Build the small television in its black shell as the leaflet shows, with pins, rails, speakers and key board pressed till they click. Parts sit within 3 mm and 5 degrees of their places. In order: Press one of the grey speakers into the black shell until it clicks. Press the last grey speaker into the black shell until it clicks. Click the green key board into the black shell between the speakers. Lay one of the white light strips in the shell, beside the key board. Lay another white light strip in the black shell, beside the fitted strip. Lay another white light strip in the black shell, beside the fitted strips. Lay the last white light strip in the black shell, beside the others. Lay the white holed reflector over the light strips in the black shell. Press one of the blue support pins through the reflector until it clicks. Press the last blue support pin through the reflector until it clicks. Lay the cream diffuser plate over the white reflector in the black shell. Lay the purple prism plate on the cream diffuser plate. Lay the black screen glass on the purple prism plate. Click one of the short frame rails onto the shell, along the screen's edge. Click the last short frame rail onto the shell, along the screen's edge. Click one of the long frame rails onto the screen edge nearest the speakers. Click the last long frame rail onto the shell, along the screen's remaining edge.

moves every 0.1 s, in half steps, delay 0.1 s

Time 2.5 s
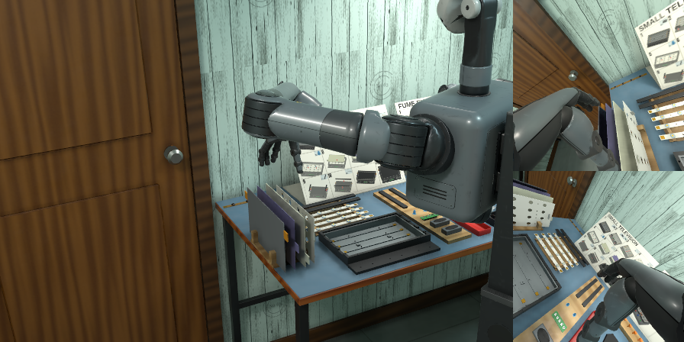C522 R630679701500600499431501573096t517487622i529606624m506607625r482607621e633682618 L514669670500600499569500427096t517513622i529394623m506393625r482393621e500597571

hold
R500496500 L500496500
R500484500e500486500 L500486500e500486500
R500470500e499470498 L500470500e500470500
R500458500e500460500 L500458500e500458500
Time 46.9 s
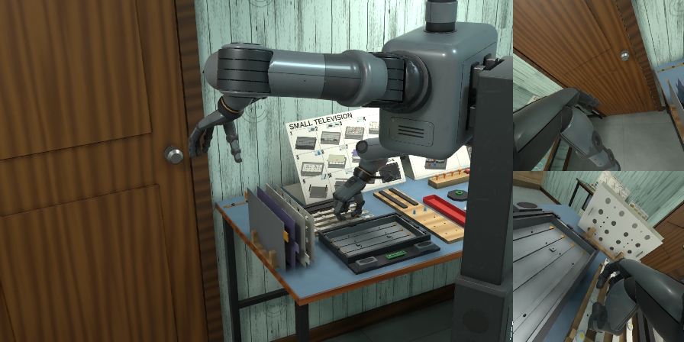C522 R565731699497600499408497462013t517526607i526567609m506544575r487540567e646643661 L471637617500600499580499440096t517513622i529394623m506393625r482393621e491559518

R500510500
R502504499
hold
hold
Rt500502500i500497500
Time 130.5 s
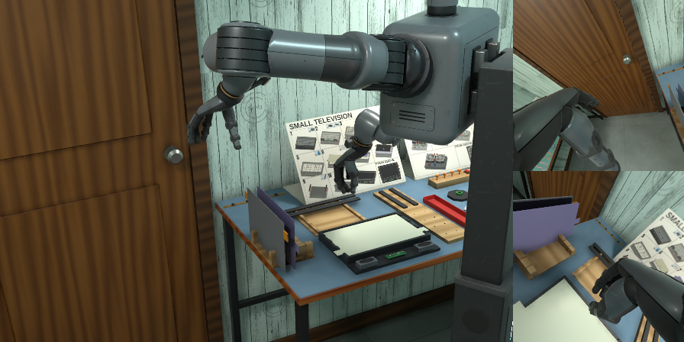C522 R558692681508597476432523570009t518535623i525560624m506562624r487540566e643592701 L471628617500600499580499440096t517513622i529394623m506393625r482393621e491550518

R413460470512440530500t501512496i499493498m500494498r500500498
R413470470512440530500t500498500i500501500m500501500r500500501e472510504
R414478469510440531500t500503500i500499500m500498500r500501500e466514502
R413484470510440531500t499493503i500504502m500501502r500500502
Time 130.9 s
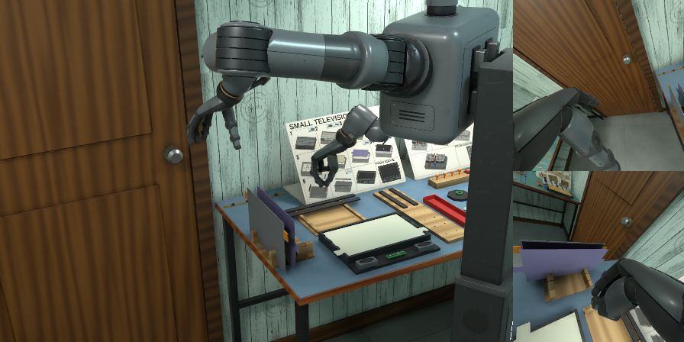C522 R538685675494599486406499534003t518539622i524558624m506559623r487540566e637594702 L471628617500600499580499440096t517513622i529394623m506393625r482393621e491550518

R414490472512440530500t500501500i500499500m500499500r500501500
R414498472512440530500t499495502i500502501m500501501r500500501
R412502473510440531500
R415510473510442531500
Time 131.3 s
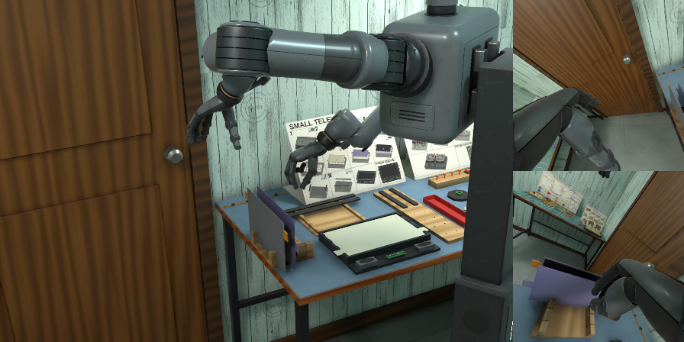C522 R519684668478597489403477489007t517535624i525559625m506559624r487541567e628601700 L471628617500600499580499440096t517513622i529394623m506393625r482393621e491550518

R421516476511446529500t500499500
R442522482508460521500
R462524488504474514500
R484516493
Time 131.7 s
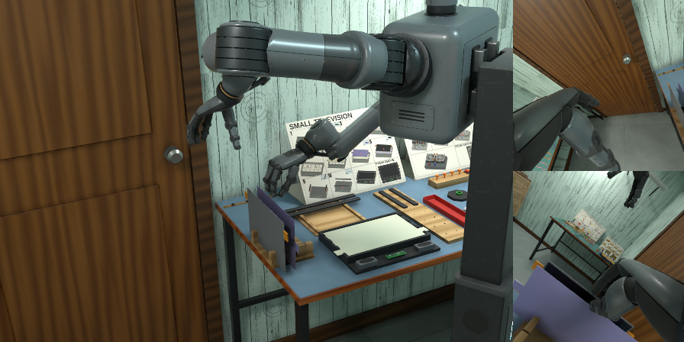C522 R506687665467593486415464460009t517534624i525560625m506559625r487540567e619610695 L471628617500600499580499440096t517513622i529394623m506393625r482393621e491550518

R496506498
R500500500500500500500
hold
hold
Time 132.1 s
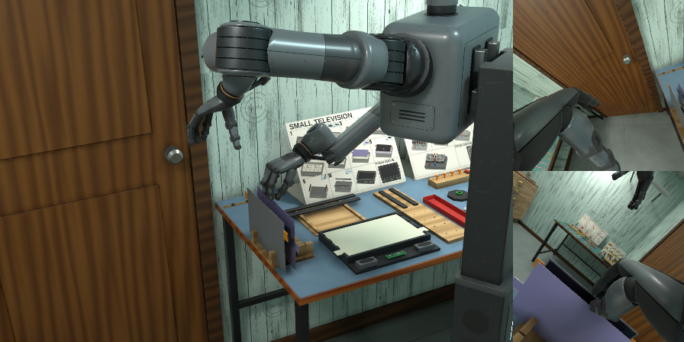C522 R505688664466593485417463458009t517534624i525560625m506559625r487540567e617612693 L471628617500600499580499440096t517513622i529394623m506393625r482393621e491550518

R503512505501500502500
R504524507502500503500
R505528504
R503524501499500503500
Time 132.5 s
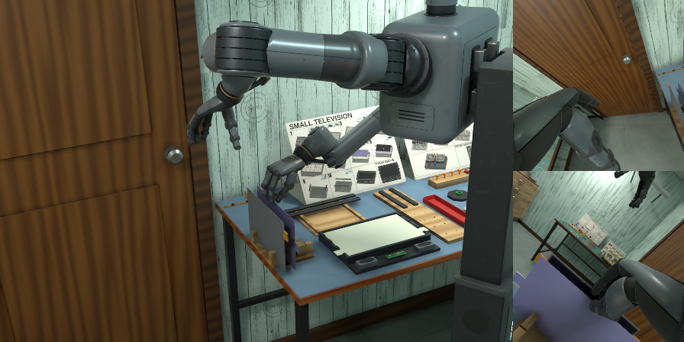C522 R505692665465592486418462457009t517534624i525560625m506559625r487540567e618616691 L471628617500600499580499440096t517513622i529394623m506393625r482393621e491550518

R501522502
R500522500
hold
R500504500
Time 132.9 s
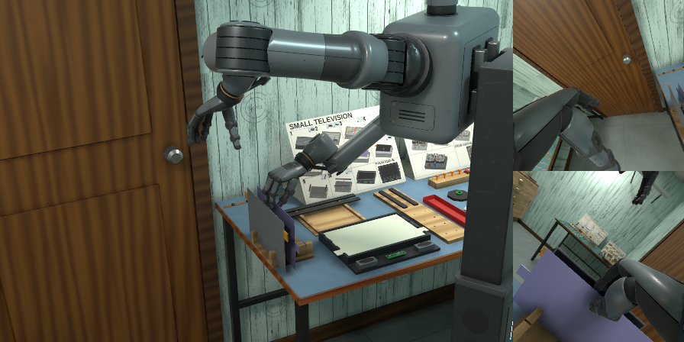C522 R505696665464592486418461457009t517534624i525560625m506559625r487540567e618619688 L471628617500600499580499440096t517513622i529394623m506393625r482393621e491550518

hold
hold
Rt500505500i499494500m500495500
hold
Rt500505500i499493500m500495500
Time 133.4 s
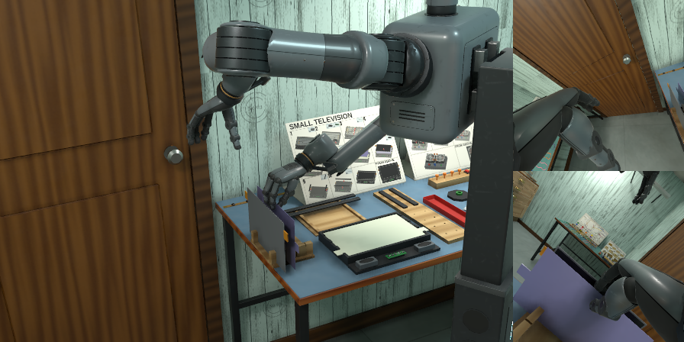C522 R505696665464592486418461458002t517537624i524556625m506556625r487540567e618619688 L471628617500600499580499440096t517513622i529394623m506393625r482393621e491550518

Rt500504500i500498499
R500500500t501508497i500494497m500497498r500500499
Rt502517493i499490496m500493496r500500497
Rt503522490i499487495m500490495
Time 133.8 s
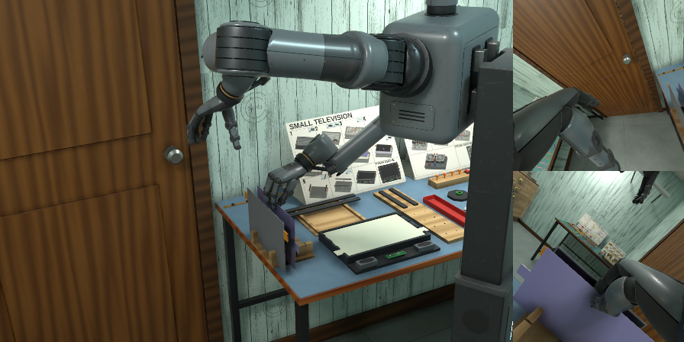C522 R505697665464592486418461458000t517540624i524554625m506553624r487540566e618619688 L471628617500600499580499440096t517513622i529394623m506393625r482393621e491550518

Rm500491495r500500497
Rt503521491i499486494m500490495r500500497
Rr500500497
R500496500m500491495r500500497
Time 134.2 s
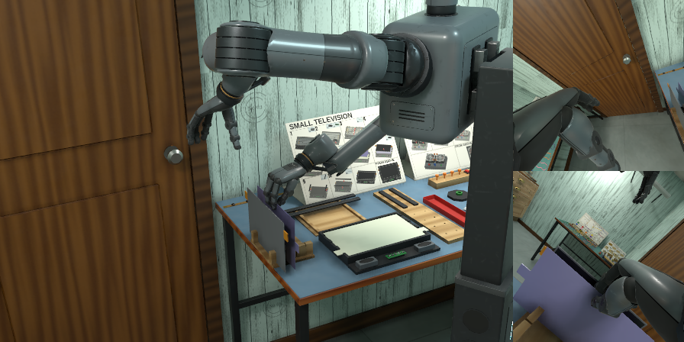C522 R505697665464592486418462458000t517541623i524554625m506553624r487541562e617619688 L471628617500600499580499440096t517513622i529394623m506393625r482393621e491550518

R500494500
R500492500r500501497
R499484498503500493500
R496468498509500480500
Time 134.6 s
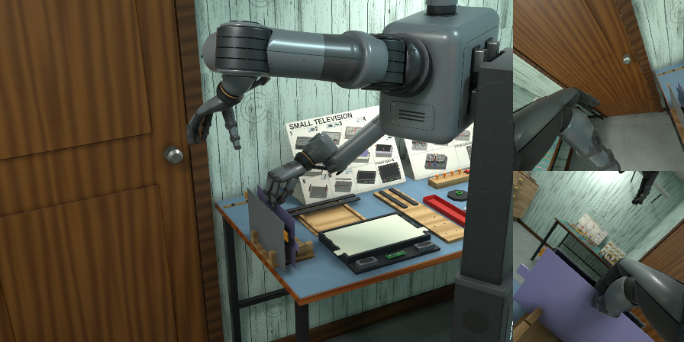C522 R505695665465592486418462458000t517541623i524554625m506552624r487541559e618618688 L471628617500600499580499440096t517513622i529394623m506393625r482393621e491550518

R495456496512500471500r500501498
R494450499512500466500
R503448505510504468500
R517446508509508473500
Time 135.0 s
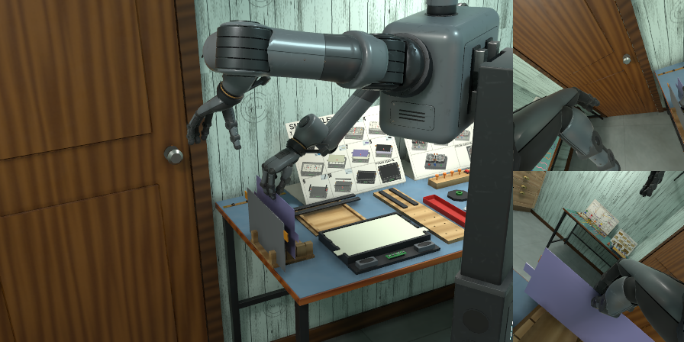C522 R505685664487599495411486456000t517541623i524553625m506552624r486542556e600589702 L470628617500600499580499440096t517513622i529394623m506393625r482393621e491550518

R538456507503514479500
R562470508498524482500
R574484508495532484500
R571490507494534487500
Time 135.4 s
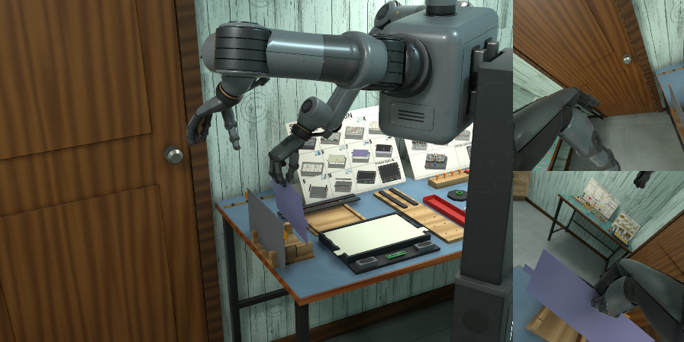C522 R514678666498600497405497468000t517541623i524553625m506552624r486542556e598574704 L470628617500600499580499440096t517513622i529394623m506393625r482393621e491550518

R564496507494534487500
R560500505495534484500e514462503
R557500504495534484500e511464503
R555500505495532484500e513472501
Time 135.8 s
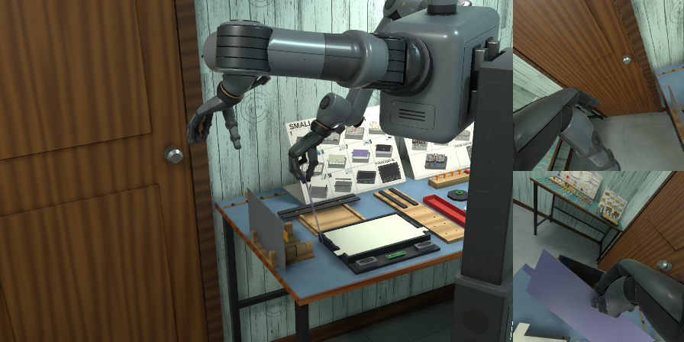C522 R530677667508599491400508497000t517541623i524553625m506552624r486542556e604564706 L471628617500600499580499440096t517513622i529394623m506393625r482393621e491550518

R557504504495532484500e521484503
R557504504496534486500e531498504
R556504507496534486500e541506505
R554506506493534485500e545512505
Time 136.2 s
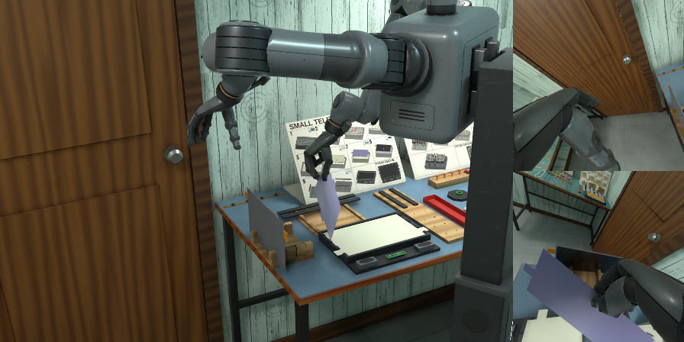C522 R543678669516597484404519521000t516541623i524553625m506552624r486542556e612563707 L471628617500600499580499440096t517513622i529394623m506393625r482393621e491550518

R551506506494534487500e553516505
R553508505496534486500e552518503
R551508506495532484500e549520500
R551508506495532484500
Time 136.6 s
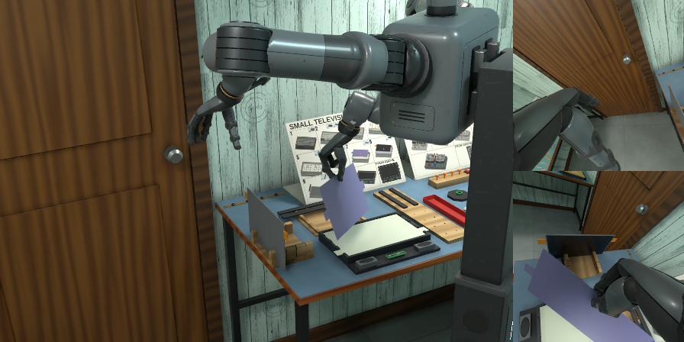C522 R553679670520595476413528541000t516541623i524553625m506552624r486542556e620566708 L471628617500600499580499440096t517513622i529394623m506393625r482393621e491550518

R551510506496534486500
R551512506496534486500
R551514506495534484500
R549516507495534484500
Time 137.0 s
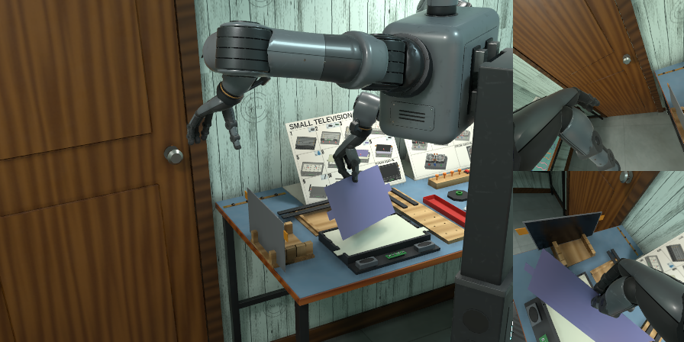C522 R564682671523592467430539560000t516541623i524553625m506552624r486542556e628567708 L471628617500600499580499440096t517513622i529394623m506393625r482393621e491550518

R548520505494534487500
R548524505494534487500
R544528506496528486500
R529530505498520489500
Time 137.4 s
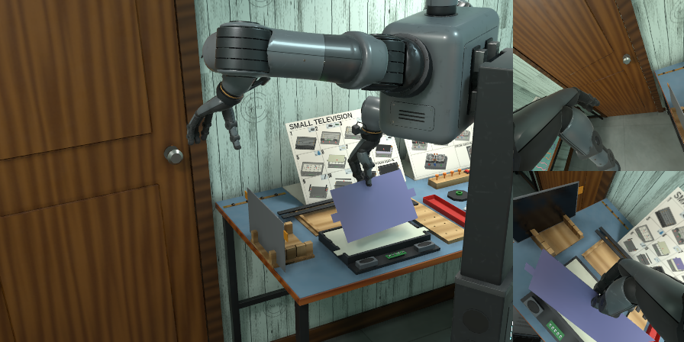C522 R575686672522588458451548573000t516541623i524553625m506552624r486542556e632569707 L471628617500600499580499440096t517513622i529394623m506393625r482393621e491550518

R515524502498512494500m500492497r500501500
R504512500
hold
hold
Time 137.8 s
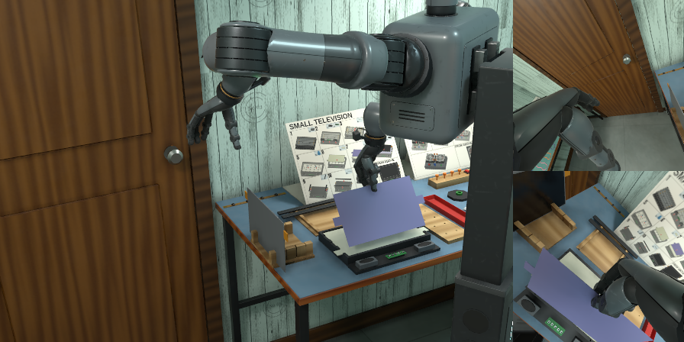C522 R578691672523586455459550576000t516541623i524553625m506552624r486543556e632571707 L471628617500600499580499440096t517513622i529394623m506393625r482393621e491550518

hold
R497512499501500497500e482508502
R494524499502502496500e471518502
R494526499502502496500e473516503
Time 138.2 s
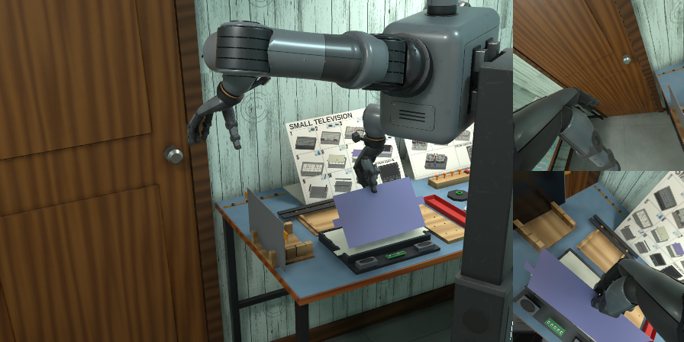C522 R577692672523586455460550576000t516541623i524553625m506552624r486543556e631572707 L471628617500600499580499440096t517513622i529394623m506393625r482393621e491550518

R499520498e483518499
R498512497501500497500
R499506491
R501506494498500501500
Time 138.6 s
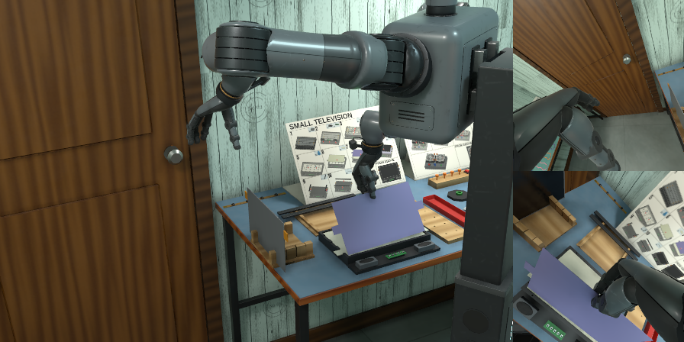C522 R577696671525586456461550577000t516541623i524553625m506552624r486543556e626575707 L471628617500600499580499440096t517513622i529394623m506393625r482393621e491550518

R503506498498502504500
R506506501498504504500
R507508503497504502500
R503508508496502500500
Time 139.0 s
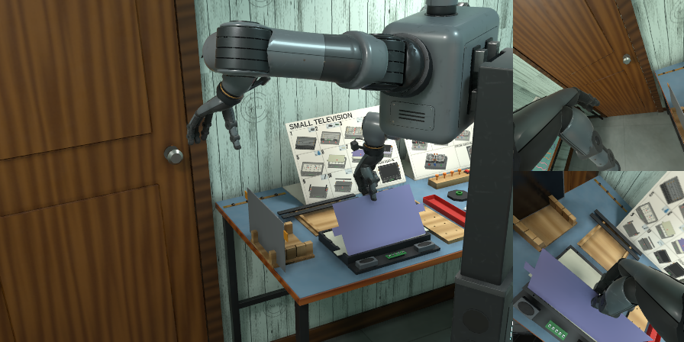C522 R577698671523586454462551577000t516541623i524553625m506552624r486543556e627576707 L471628617500600499580499440096t517513622i529394623m506393625r482393621e491550518

R497510511
R493516519497500499500
R490524525494500499500
R488528526493500497500
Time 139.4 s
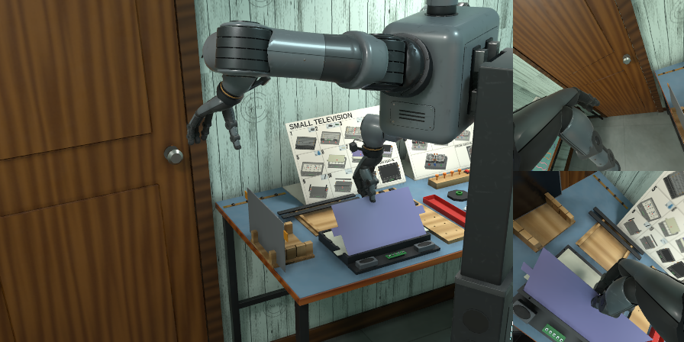C522 R576702675523584451463554575000t516541623i524553625m506552624r486543556e626577707 L471628617500600499580499440096t517513622i529394623m506393625r482393621e491550518

R490528525
R493522519497500499500
R496514512497500499500
R499506506
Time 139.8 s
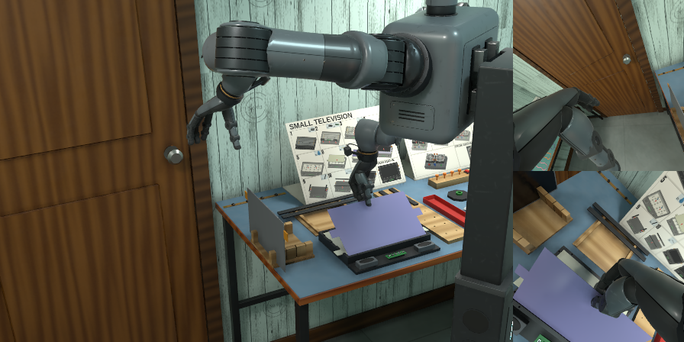C522 R575706679524582448463557574000t516541623i524553625m506552625r486543556e623579707 L471628617500600499580499440096t517513622i529394623m506393625r482393621e491550518

Rm500491495
hold
R500500500
Rt503516493i499491496m500493496
R502500499502502503500t501506498i500497499m500498499
R504500500506504506500t500499500i500501500m500501500
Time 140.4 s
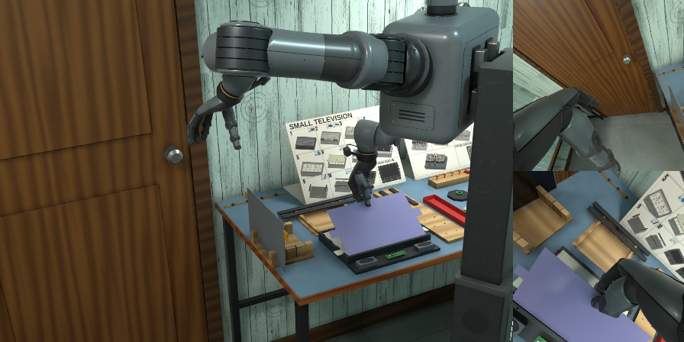C522 R574707679524582448463557574000t516540623i524553625m506553624r486543556e623580707 L471628617500600499580499440096t517513622i529394623m506393625r482393621e491550518

R503506501508504505500t500499500i500501500m500501500
R500514504508502502500t500498500i500501500m500501500
R498520508508502502500t500498500i500502500m500502500
R496524509508502502500t500494500i501506499m500506499r500499502
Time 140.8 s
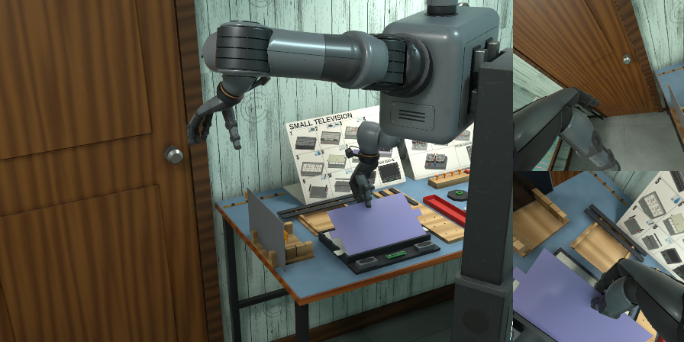C522 R575709680520586453463552577001t516538623i524556625m506555625r486543556e624583706 L471628617500600499580499440096t517513622i529394623m506393625r482393621e491550518

R495528508508502502500t500487500i501513499m500512499r500499505e492524495
R497530507509502504500t500484500i501515500m500515500r500499505e491526494
R499530506509502504500i501512500m500512500r500499505
R500530504508502502500r500499505
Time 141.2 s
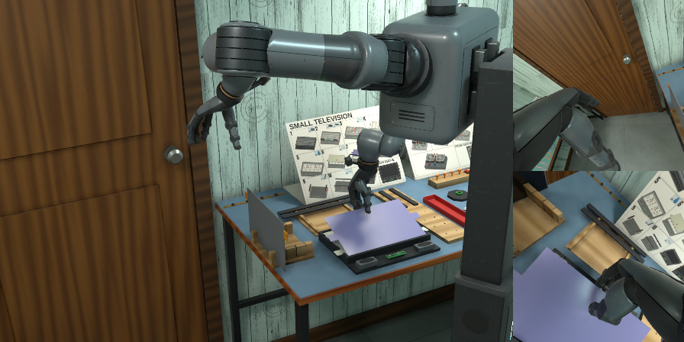C522 R574714682518588457464547581024t516527623i525567624m506566624r487542560e623587705 L471628617500600499580499440096t517513622i529394623m506393625r482393621e491550518

R499526503508502502500i500502500r500499504
R498522501508502505500r500499503
R499518498508502505500
R500512500508502502500
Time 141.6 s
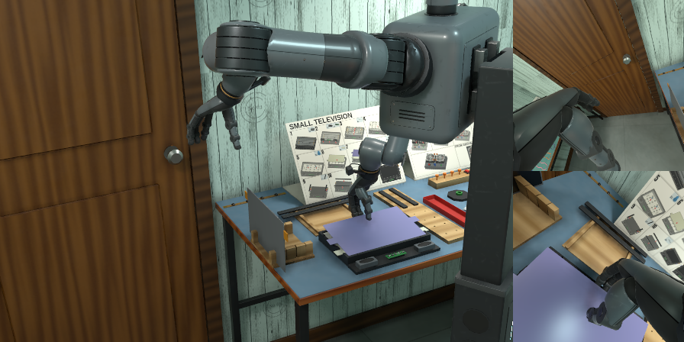C522 R574721683516591463464540584036t516521623i526574625m506573624r487540566e623594703 L471628617500600499580499440096t517513622i529394623m506393625r482393621e491550518

R498504504
R497502507
R496500509
R496500509
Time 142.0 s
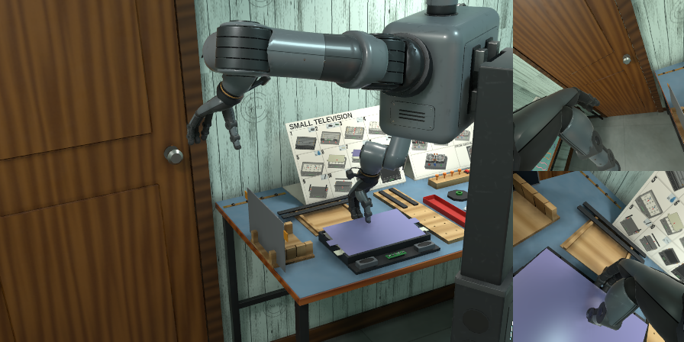C522 R573722683515593465465538585036t516520623i526573624m506573624r487540566e623595703 L471628617500600499580499440096t517513622i529394623m506393625r482393621e491550518

R496500509
R497498507
R497490507
R499480506
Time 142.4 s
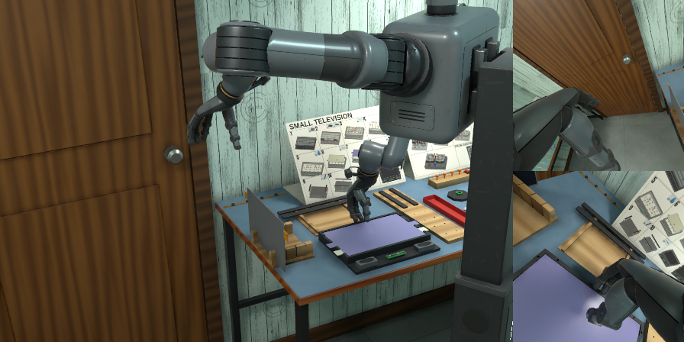C522 R572722685515593465465538585036t516520623i526573624m506573624r487540566e623595703 L471628617500600499580499440096t517513622i529394623m506393625r482393621e491550518

R499470503
R500468500e504472510
R502478499
hold
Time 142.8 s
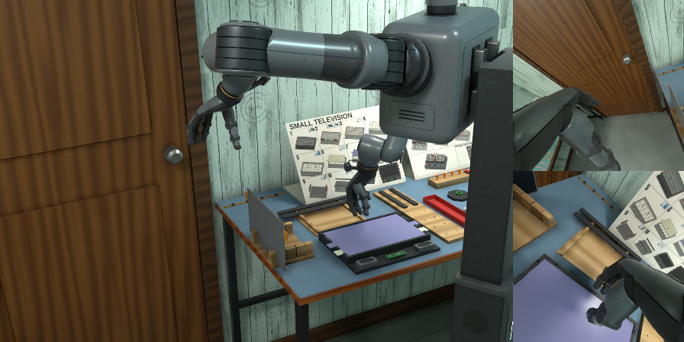C522 R572715686515593465464538585036t516520623i526573625m506573624r487540566e624589705 L471628617500600499580499440096t517513622i529394623m506393625r482393621e491550518

R500500500
hold
hold
hold
R496470498501498502500t501505500i500495500m500495500
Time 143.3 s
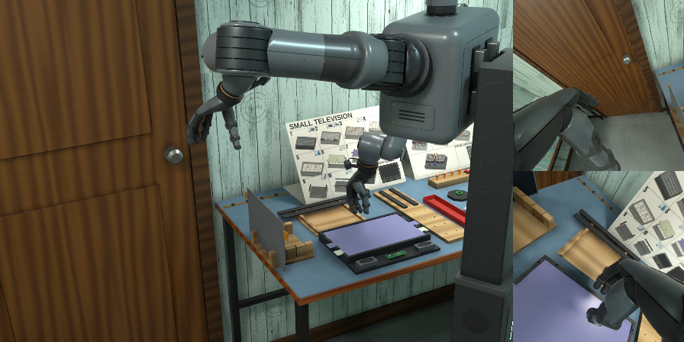C522 R572715686515593465465538585036t516520623i526573625m506573624r487540566e624589705 L471628617500600499580499440096t517513622i529394623m506393625r482393621e491550518

R487438494502492503500t501511500i499489500m500490500
R466420488503480508500t500511500i499488500m500489500
R448416481505468511500t500504500i500498500m500497500e501452509
R429422474506456517500t500504499i500498499m500498499r500500499e485460507
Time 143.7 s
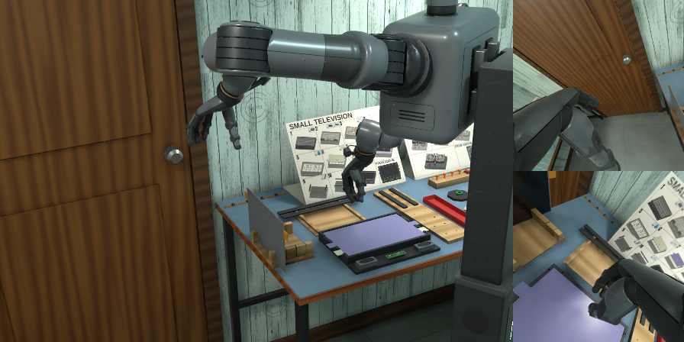C522 R565700684514594470451533580016t517531623i525563625m506563624r487540566e626580707 L471628617500600499580499440096t517513622i529394623m506393625r482393621e491550518

R415436471507448519500t500499500i500497500m500498500r500500501
R407448469508444521500t500502500m500496500r500500501
R403458466508440524500t500502501m500497501
R402468465509438525500t500501500m500501500
